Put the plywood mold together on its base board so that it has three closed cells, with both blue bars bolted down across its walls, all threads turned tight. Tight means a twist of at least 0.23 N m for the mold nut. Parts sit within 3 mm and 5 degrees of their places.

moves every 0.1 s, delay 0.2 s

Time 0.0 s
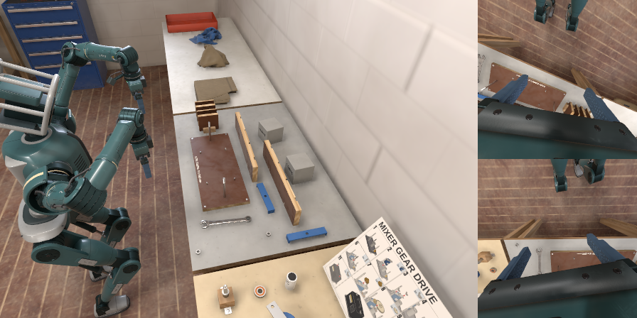C543 R413697454501600500457500590110e399656381 L395678525500600500456500590110e328637557

hold
R500498500 L500498500
R500492500e500492500 L500492500e500492500
R500484500e500483500 L500484500e500483500
R500478500e500478500 L500477500e500478500
R500474500e500477501 L500474500e500478499
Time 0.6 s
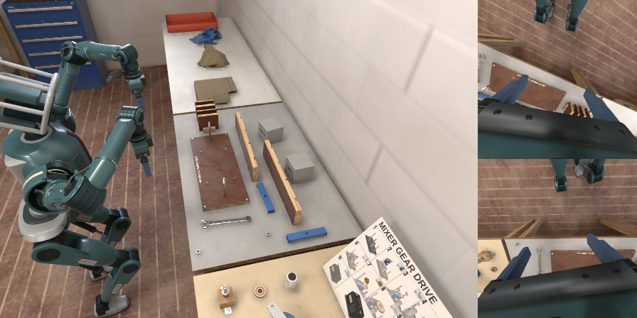C543 R414693454501600500457500590110e399653381 L395675525500600500456500590110e328633557

R500474500e500477501 L500474500e500478499
R500477500e500478500 L500477499e500479499
R500480500e500479500 L500480500e500479500
R500479500e500479500 L500480500e500479500
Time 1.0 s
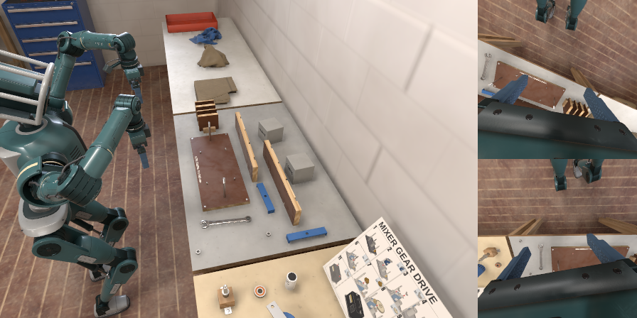C543 R413683454501600500457500590110e399643381 L395664525500600500456501590110e329624556

R500479500e500479500 L500479500e500479500
R500480500e500480500 L500480500e500480500
R500484500e501481499 L500484500e500480501
R500491500e501486499 L500491500e500484502
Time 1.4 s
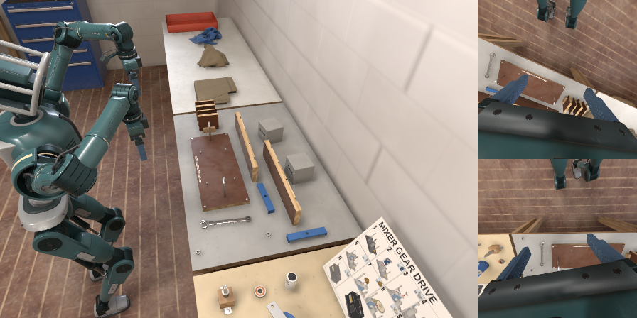C543 R413674454501600500457500590110e399634381 L395655525500600500456500590110e329615556

R500497500
hold
hold
hold
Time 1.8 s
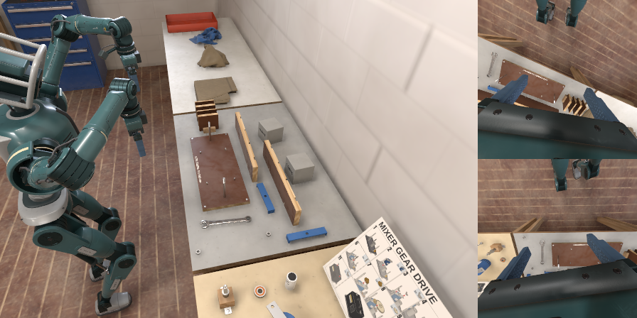C543 R413671454501600500457500590110e399630381 L395653525500600500456500590110e328611557

hold
B502499501
B506495505
B513489511
B521483517
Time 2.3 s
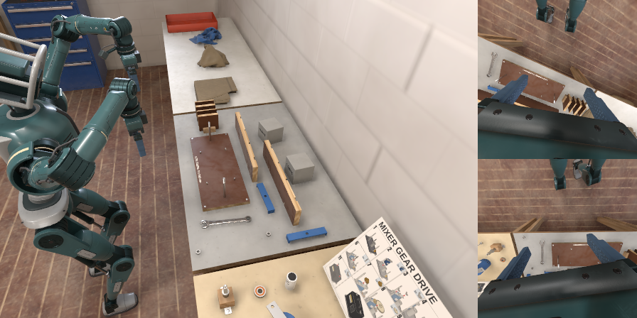C543 R414671454501600500457500590110e400630381 L396652526500600500456501590110e329611557

B528478522
B533473526
B537470530
B541468533
